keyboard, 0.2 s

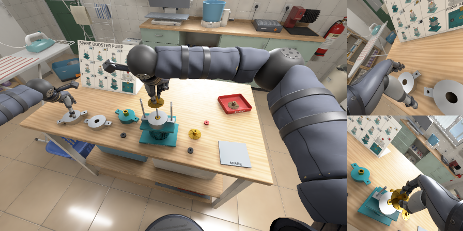R -70 343 406, 0 100 0, 13 0 99, 13, tips 15 30 124, 24 58 125, 6 58 125, -10 43 56, -22 41 51. L -515 494 498, 1 100 -1, 47 -1 -88, 96, tips 15 12 123, 21 -104 125, 4 -106 125, -12 -107 122, -28 -104 102. Base. Head -6 48. Camera 588, 0 74 67, 100 0 0

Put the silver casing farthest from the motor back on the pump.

R> x13 L> a31 f21 w6 q3
